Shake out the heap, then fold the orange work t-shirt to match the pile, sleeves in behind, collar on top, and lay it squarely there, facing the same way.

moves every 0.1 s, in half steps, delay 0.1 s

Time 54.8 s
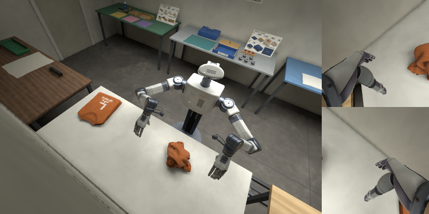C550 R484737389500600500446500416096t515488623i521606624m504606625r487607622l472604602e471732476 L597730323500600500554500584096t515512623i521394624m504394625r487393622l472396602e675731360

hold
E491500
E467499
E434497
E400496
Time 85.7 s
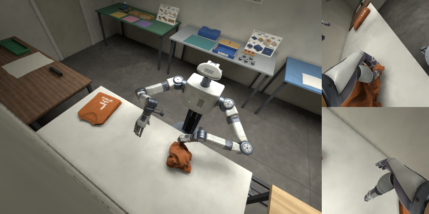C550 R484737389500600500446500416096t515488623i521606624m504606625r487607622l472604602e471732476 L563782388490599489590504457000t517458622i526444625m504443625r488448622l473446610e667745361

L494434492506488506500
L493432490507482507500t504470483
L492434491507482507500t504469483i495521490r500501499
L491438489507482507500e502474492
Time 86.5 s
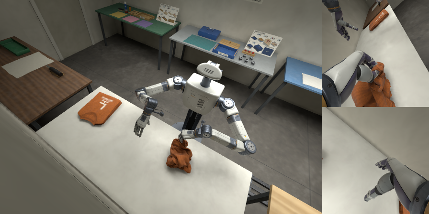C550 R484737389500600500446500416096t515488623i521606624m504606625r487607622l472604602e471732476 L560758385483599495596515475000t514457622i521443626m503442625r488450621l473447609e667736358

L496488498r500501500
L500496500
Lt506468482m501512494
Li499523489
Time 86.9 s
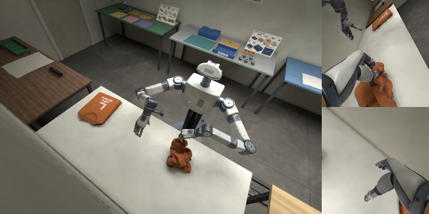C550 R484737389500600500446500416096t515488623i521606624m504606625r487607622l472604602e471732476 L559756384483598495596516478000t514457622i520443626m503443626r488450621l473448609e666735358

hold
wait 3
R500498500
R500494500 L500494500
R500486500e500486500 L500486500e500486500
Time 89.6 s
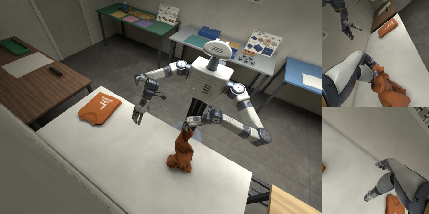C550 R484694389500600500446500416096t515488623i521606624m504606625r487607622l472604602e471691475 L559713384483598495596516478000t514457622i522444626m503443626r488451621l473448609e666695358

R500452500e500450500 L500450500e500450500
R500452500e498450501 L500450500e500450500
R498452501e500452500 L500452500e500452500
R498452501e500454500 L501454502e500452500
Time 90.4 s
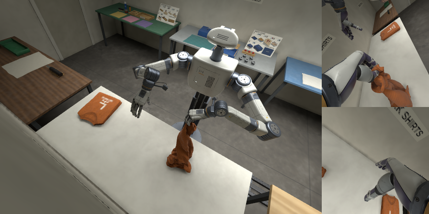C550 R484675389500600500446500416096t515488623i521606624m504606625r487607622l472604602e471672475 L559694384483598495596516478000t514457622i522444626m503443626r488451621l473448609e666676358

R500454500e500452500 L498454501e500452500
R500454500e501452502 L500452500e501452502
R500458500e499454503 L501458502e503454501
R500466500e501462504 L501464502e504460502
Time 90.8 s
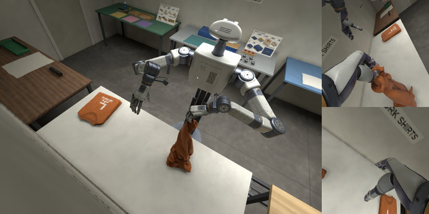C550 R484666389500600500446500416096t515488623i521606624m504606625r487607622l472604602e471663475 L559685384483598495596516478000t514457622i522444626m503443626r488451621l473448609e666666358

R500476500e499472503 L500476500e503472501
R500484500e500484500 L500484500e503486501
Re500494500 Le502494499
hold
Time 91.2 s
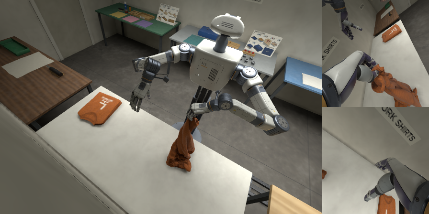C550 R484662389500600500446500416096t515488623i521606624m504606625r487607622l472604602e471657476 L559681384483598495596516478000t514457622i522444626m503443626r488451621l473448609e666661358

hold
hold
hold
hold
hold
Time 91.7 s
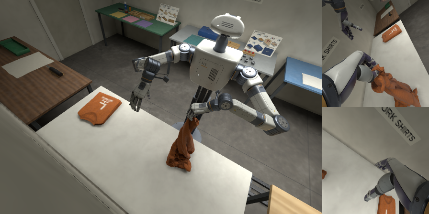C550 R484662389500600500446500416096t515488623i521606624m504606625r487607622l472604602e471657476 L559681384483598495596516478000t514457622i522444626m503443626r488451621l473448609e666660358

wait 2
L496476491502498506500
L494454480504494509500
L490434471504492514500
L490428468506490516500
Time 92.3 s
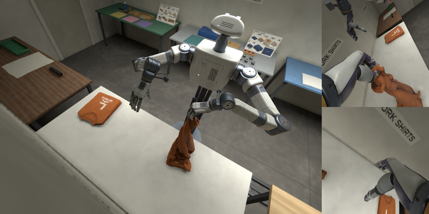C550 R484662389500600500446500416096t515488623i521606624m504606625r487607622l472604602e471657476 L558675382479598496596520481000t514457622i522444626m503443626r488451621l473448609e667659358

L490416463505488518500
L489410462506486520500
L488404460507486522500
L488396457507486522500
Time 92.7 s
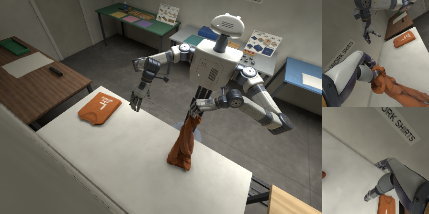C550 R484662389500600500446500416096t515488623i521606624m504606625r487607622l472604602e471657476 L556659375467594498594533489000t514457622i522444626m503443626r488451621l473448609e668656357

L489394459507486522500
L489390459507486524500m502513494e494470494
L489386459505486525500e494466494
L490384461503486527500
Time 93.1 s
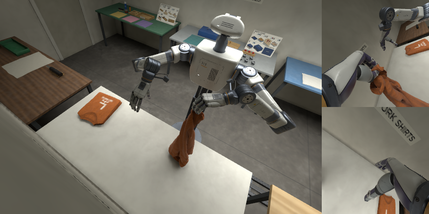C550 R484662389500600500446500416096t515488623i521606624m504606625r487607622l472604602e471657476 L553638366453588498588547500000t514457622i522444626m504442626r488451621l473448609e667651356

L493384464500488529500
L493386464497488528500
L492390467496488527500
L493392468496488527500
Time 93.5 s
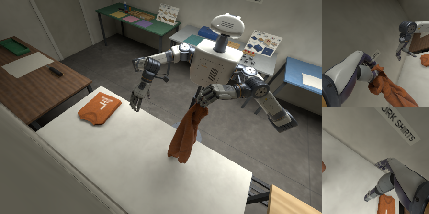C550 R484662389500600500446500416096t515488623i521606624m504606625r487607622l472604602e471657476 L551616359438578494578562507000t514457622i522443626m505442626r488451621l473448609e664645355

L493396471496490527500
L495402475498490526500
L496408476498492523500
L498416479497492521500e484474498
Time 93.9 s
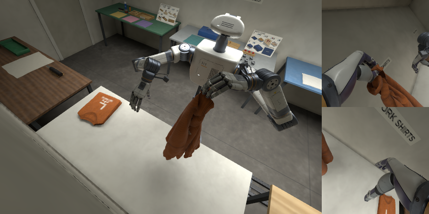C550 R484662389500600500446500416096t515488623i521606624m504606625r487607622l472604602e471657476 L550595353427567488566574510000t514456622i522443626m505442626r488451621l473448609e660640354

L498426482498492518500
L498440487498494516500
L499462491498496511500l500501500
hold
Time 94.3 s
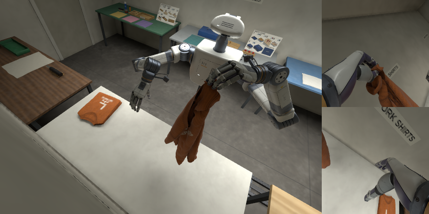C550 R484662389500600500446500416096t515488623i521606624m504606625r487607622l472604602e471657476 L549582350420558484557581512000t514456622i522443626m505442627r488451621l473448609e656635354

hold
hold
hold
E501500
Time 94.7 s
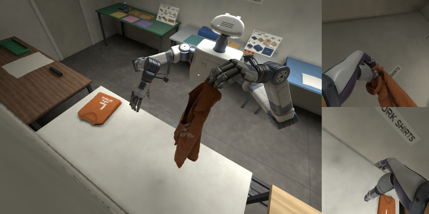C550 R484662389500600500446500416096t515488623i521606624m504606625r487607622l472604602e471657476 L549581349420557483556582512000t514456622i522443626m505442627r488451621l473449609e656635354

E506486
E516461
E526435
E530424
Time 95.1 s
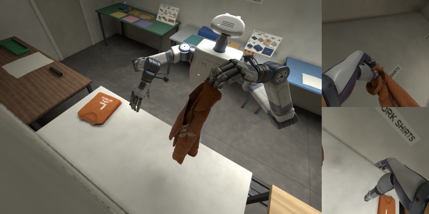C550 R484662389500600500446500416096t515488623i521606624m504606625r487607622l472604602e471657476 L549581349420557483556582512000t514456622i522443626m505442627r488451621l473449609e656635354

E525437
hold
hold
hold
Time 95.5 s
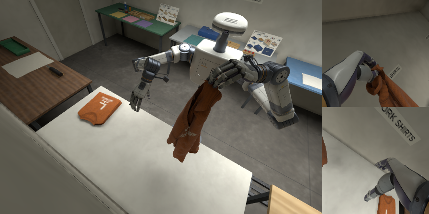C550 R484662389500600500446500416096t515488623i521606624m504606625r487607622l472604602e471657476 L549581349420557483556582512000t514456622i522443626m505442627r488451621l473449609e656635354

hold
hold
hold
hold
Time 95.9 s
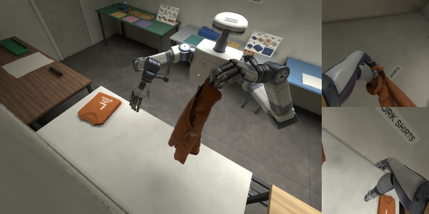C550 R484662389500600500446500416096t515488623i521606624m504606625r487607622l472604602e471657476 L549581349420557483556582512000t514456622i522443626m505442627r488451621l473449609e656635354

hold
hold
hold
hold
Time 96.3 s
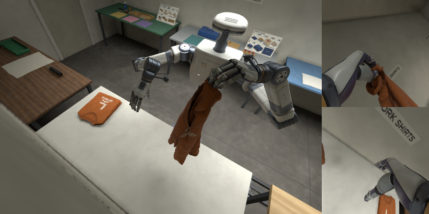C550 R484662389500600500446500416096t515488623i521606624m504606625r487607622l472604602e471657476 L549581349420557483556582512000t514456622i522443626m505442627r488451621l473449609e656635354

hold
hold
hold
hold
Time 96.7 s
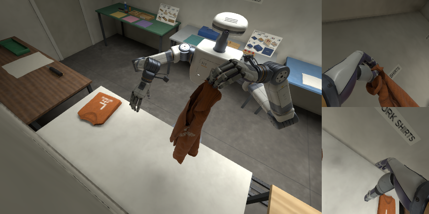C550 R484662389500600500446500416096t515488623i521606624m504606625r487607622l472604602e471657476 L549581349420557483556582512000t514456622i522443626m505442627r488451621l473449609e656635354

hold
hold
hold
hold
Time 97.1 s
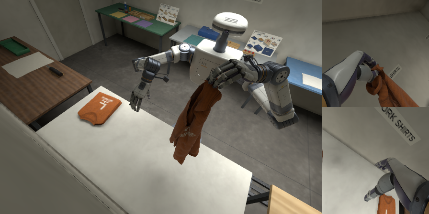C550 R484662389500600500446500416096t515488623i521606624m504606625r487607622l472604602e471657476 L549581349420557483556582512000t514456622i522443626m505442627r488451621l473449609e656635354

hold
hold
hold
hold
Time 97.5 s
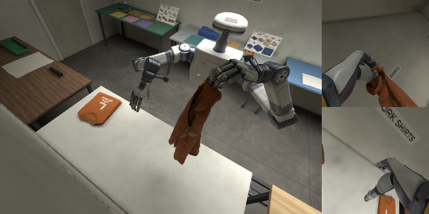C550 R484662389500600500446500416096t515488623i521606624m504606625r487607622l472604602e471657476 L549581349420557483556582512000t514456622i522443626m505442627r488451621l473449609e656635354

hold
hold
hold
hold
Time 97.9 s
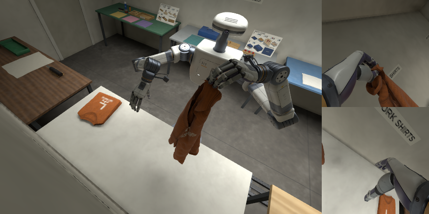C550 R484662389500600500446500416096t515488623i521606624m504606625r487607622l472604602e471657476 L549581349420557483556582512000t514456622i522443626m505442627r488451621l473449609e656635354

hold
hold
hold
hold
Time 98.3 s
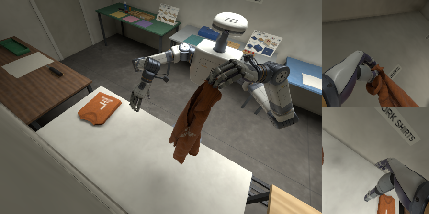C550 R484662389500600500446500416096t515488623i521606624m504606625r487607622l472604602e471657476 L549581349420557483556582512000t514456622i522443626m505442627r488451621l473449609e656635354

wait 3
R504502503497500495500 L501498502500504500500
R504502505493500490500 L502498504500508500500
R505504506489500486500 L502498504500512500500
R505504506487500482500 L503498505500512500500
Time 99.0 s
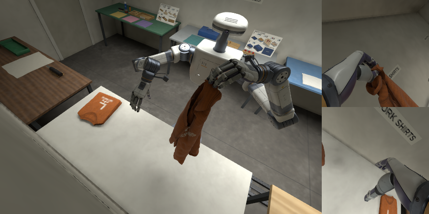C550 R484662389503600498446500416096t515488623i521606624m504606625r487607622l472604602e471658477 L549581350419557485556582510000t514456622i522443626m505442627r488451621l473449609e656635354

R505506506488500479500 L503498505500514500500
R505504506487500477500 L503500505500516500500
R508506507485500478500 L504500503500516500500
R509506509484500477500 L504500505500518500500
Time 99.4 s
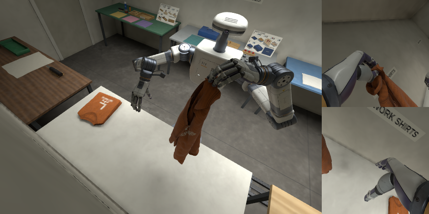C550 R486663390516598490446500416096t515488623i521606624m504606625r487607622l472604602e471661482 L549581351418557492557582505000t514456622i522443626m505442627r488451621l473449609e655637353

R509508509483500475500 L504498505500518500500
R507508510482500473500 L503498507500520500500
R509508509482500471500 L503498507500520500500
R509508509480500472500 L503498507500522500500
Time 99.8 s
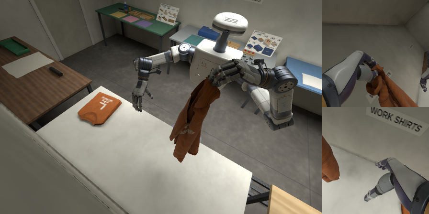C550 R488664391532593480446500416096t515488623i521606624m504606625r487607622l472604602e471666490 L550580352418557502557582498000t514456622i522443626m505442627r488451621l473449609e652639353

R509510509480500472500 L503498505500522500500
R509510509482500471500e512536543 L503498507500522500500
R512510510481500469500 L503498507500522500500
R512510510481500469500 L503498507500522500500i497524489
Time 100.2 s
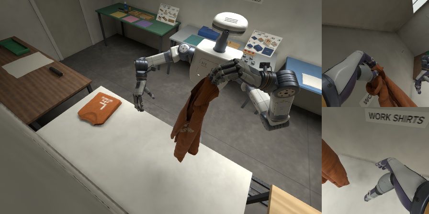C550 R491666392549581469446500416096t515488623i521606624m504606625r487607622l472604602e472671498 L551580354419557514556582490000t514456622i522443626m505442627r488451621l473449609e648640353

R512512510481502469500 L503498505500522500500
R511512508479500470500 L503498507500522500500
R512512507479500470500 L503498507500522500500r500501500
R512512507479500470500 L503500507500522500500e479496502
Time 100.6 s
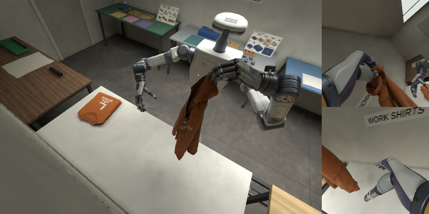C550 R493667394564565459446500416096t515488623i521606624m504606625r487607622l472604602e475678507 L552580356422557526554582482000t514456622i522443626m505442626r488451621l473449609e642641353

R513512509481500469500 L503498507500522500500e481494502
R513512509482500471500 L503498507500520500500
R512510507482500473500 L503498505500520500500
R512512505482500473500 L501498506500520500500
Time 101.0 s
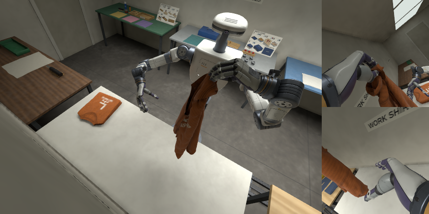C550 R496668395575545452446500416096t515488623i521606624m504606625r487607622l472604602e480685513 L552580357427557537551582474000t514456622i522443626m505442626r488451621l473449609e638640353

R510512506483500475500 L501498506500520500500
R510512506483500475500 L501498506500518500500
R510510506484500477500 L503498505500516500500
R510508506484500477500 L503498505500516500500
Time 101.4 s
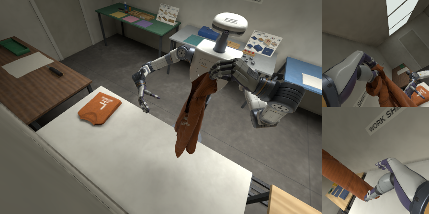C550 R499670396581525448446500416096t515488623i521606624m504606625r487607622l472604602e486693516 L553580359432557546547582468000t514456622i522443626m505442626r488451621l473449609e633638354

R510508506485500478500 L503500505500516500500
R511508504489500481500 L503500505500514500500
R510508502489500483500 L500498504500512500500
R508506503490500485500 L500498504500510500500
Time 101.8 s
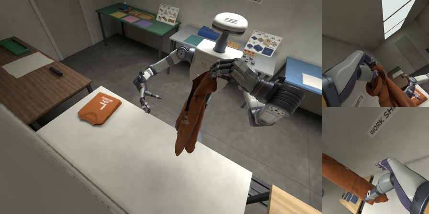C550 R501671397584508446446500416096t515488623i521606624m504606625r487607622l472604602e493700517 L553580360437557553544582463000t515456622i522443626m505442626r488451621l473449609e629637355

L501498502500508500500
L501500502
hold
hold
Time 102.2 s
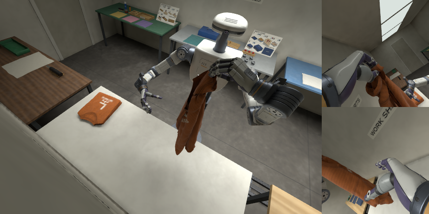C550 R501671397584500446446500416096t515488623i521606624m504606625r487607622l472604602e497704517 L553579361440557556542582461000t515456622i522443626m505442626r488451621l473449609e627636355

hold
hold
hold
hold
hold
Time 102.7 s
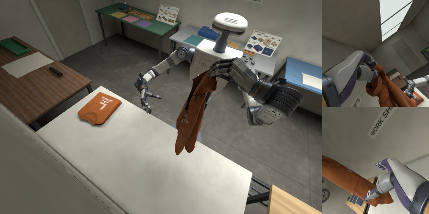C550 R502671397584500446446500416096t515488623i521606624m504606625r487607622l472604602e497704517 L553579361440557556542582461000t515456622i522443626m505442626r488451621l473449609e627636355

hold
hold
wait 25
R502500499500496500500t500510501i500490501m500489500r500489500l500492504 L500500504500502500500
R503498496500490500500t500512501i500488501m500488500r500488500l500491505 L498500510500506500500
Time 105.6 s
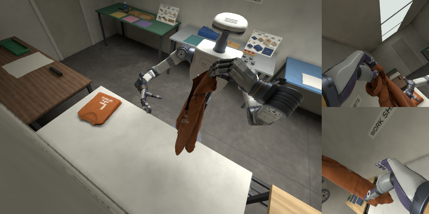C550 R502671397584500446446500416096t515488623i521605624m504606625r487606622l472604602e497704517 L553580361440557556542582461000t515456622i522443626m505442626r488451621l473449609e627636355

R504496494500484500500t500513501i500487500m500488500r500489500 L498500514500508500500
R504496494500482500500t500505501i500499500m500499500r500495500l501496502 L496500515499510498500
R504496494500480500500t500518500i500492501m500495500r500495500l501495502 L497500517497510499500
R505496496500478500500t500504500i500496500m500498500 L496500520497512499500
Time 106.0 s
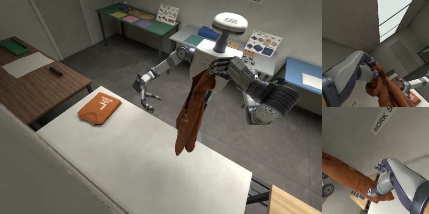C550 R503671397589500455455500411076t515502625i521593626m504594625r488593622l472595607e496704513 L553580363444558559540582458000t515456622i522443626m505442626r488451621l473449609e626635356

R506494495500476500500t501516499i500489500m500494500l500498501 L498500523498512501500
R508494494500474500500t500493499i500502499m500498500 L498500523500514500500
R507494492500474500500 L497500521499514498500
R506494490500474500500 L495500522499514498500
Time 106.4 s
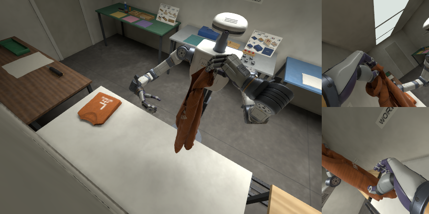C550 R504670396595500470470500405062t515511625i521586625m504589625r488590622l472591608e494703506 L553580368449559563536581454000t515456622i522443626m505443626r488451621l473449609e622635356

R506494490500474500500 L493500523497514499500
R507494492500474500500 L496500524497514499500
R508494494500474500500 L497500526497514499500
R507494492500474500500 L498500523499514498500
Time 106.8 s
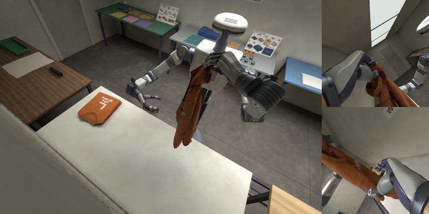C550 R506669395599500487487500401070t515504624i521589625m504589625r488590622l472591608e491701497 L552580373456560567533580450000t515456622i522443626m505443626r488451621l473449609e619634358

R507494492500474500500 L495500522500514500500
R507494492500476500500 L496500520500512500500
R507496492500478500500 L496502520497512499500
R508496494500480500500 L498502519499510498500e493496503
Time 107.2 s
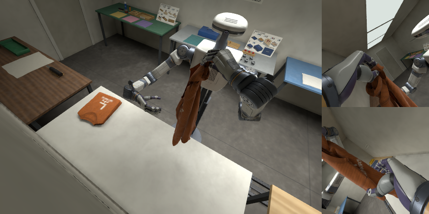C550 R507667394600500504504500400070t515504624i521589625m504589625r488590622l472591608e490698488 L551580377462561570529580447000t515456622i522443626m505443626r488451621l473449609e615633359

R506496495500484500500 L497500517500510500500
R505496497498486501500 L500500513500508500500
R504498498
R500498500500496500500
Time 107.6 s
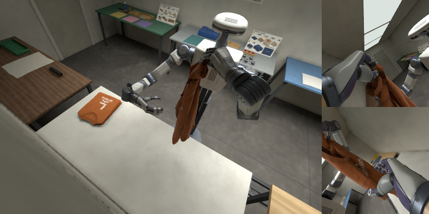C550 R508667394599500515515500401070t515504624i521589625m504589625r488590622l472591608e489696482 L551581380467561572526579445000t515456622i522443626m505443626r488451621l473449609e613632360

hold
R500500500
hold
hold
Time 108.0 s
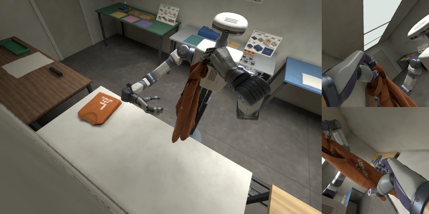C550 R508667394599500516516500401070t515504624i521589625m504589625r488590622l472591608e489695481 L551581380467561572526579445000t515456622i522443626m505443626r488451621l473449609e613632360

hold
hold
hold
hold
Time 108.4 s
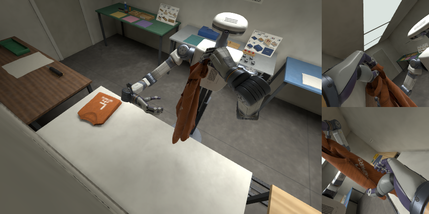C550 R508667394599500516516500401070t515504624i521589625m504589625r488590622l472591608e489695481 L551581380467561572526579445000t515456622i522443626m505443626r488451621l473449609e613632360

hold
hold
hold
hold
hold
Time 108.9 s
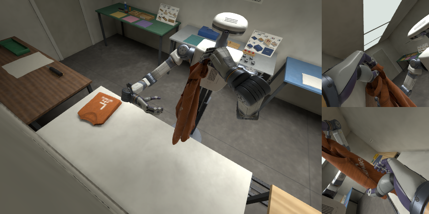C550 R508667394599500516516500401070t515504624i521589625m504589625r488590622l472591608e489695481 L551581380467561572526579445000t515456622i522443626m505443626r488451621l473449609e613632360

hold
hold
hold
hold
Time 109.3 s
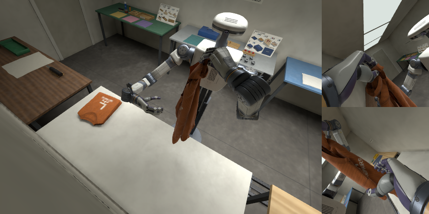C550 R508667394599500516516500401070t515504624i521589625m504589625r488590622l472591608e489695481 L551581380467561572526579445000t515456622i522443626m505443626r488451621l473449609e613632360

hold
R513500500
R530500501
R544500503
R551498504
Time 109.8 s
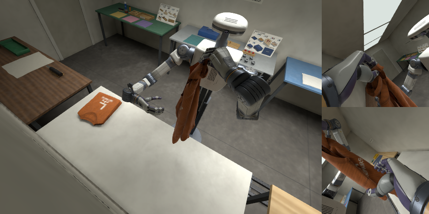C550 R511667394599500516516500401070t515504624i521589625m504589625r488590622l472591608e490696481 L551581380467561572526579445000t515456622i522443626m505443626r488451621l473449609e613632360

R556498506
R561498506
R561500506 L498500501
R561500506
